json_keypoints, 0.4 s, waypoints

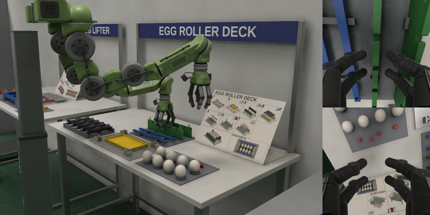R 555 -339 1111, 0 0 -100, 0 100 0, 30, tips 18 -23 146, 18 23 147, -18 23 147, -18 -23 147. L 587 64 904, 0 0 -100, 96 27 0, 34, tips 18 25 147, 18 -25 146, -18 -25 147, -18 25 147. Base. Camera -218 -1555 1434, 42 88 -23, 90 -43 0
{"right": {"points": [555.4, -339.1, 1231.2, 555.3, -364.1, 1111.1, 555.3, -313.7, 1111.2], "thumb": [18.4, -23.0, 146.3], "index": [18.4, 23.4, 146.7], "middle": [-18.4, 23.4, 146.7], "ring": [-18.4, -23.4, 146.7]}, "left": {"points": [587.2, 64.0, 1024.2, 613.3, 71.0, 904.2, 561.6, 56.8, 904.1], "thumb": [18.5, 24.8, 146.6], "index": [18.4, -24.7, 146.5], "middle": [-18.4, -24.6, 146.8], "ring": [-18.4, 24.6, 146.7]}, "base": [0.0, 0.0, 0.000]}

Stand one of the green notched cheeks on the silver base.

{"right": {"points": [555.2, -339.0, 1231.3, 555.2, -364.4, 1111.3, 555.2, -313.4, 1111.3], "thumb": [18.4, -23.0, 146.0], "index": [18.4, 23.9, 146.9], "middle": [-18.4, 23.9, 146.9], "ring": [-18.4, -23.9, 146.9]}, "left": {"points": [586.6, 64.5, 1024.5, 608.0, 70.2, 904.5, 565.7, 58.6, 904.5], "thumb": [18.4, 20.2, 146.6], "index": [18.4, -19.8, 146.5], "middle": [-18.4, -19.6, 146.8], "ring": [-18.4, 19.6, 146.7]}, "base": [-0.1, -0.1, 0.000]}
